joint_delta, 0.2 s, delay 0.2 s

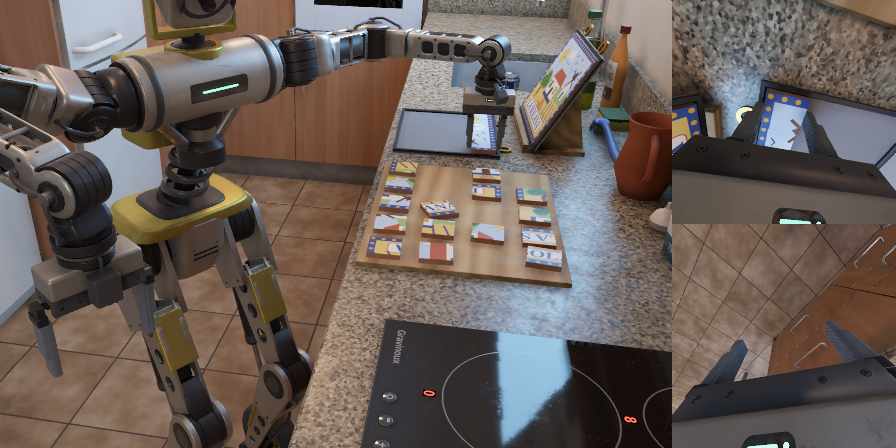R joints -32 118 22 101 111 -73 21, 410 -396 72, 0 0 -100, 0 100 0, 110. L joints 102 107 -99 91 -93 92 -68, 262 608 27, 1 0 -100, -80 -60 -1, 55. Torso joints 397. Base. Camera 1072 -652 584, -63 62 -47, 69 72 1

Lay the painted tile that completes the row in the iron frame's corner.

L497500495498501493498494
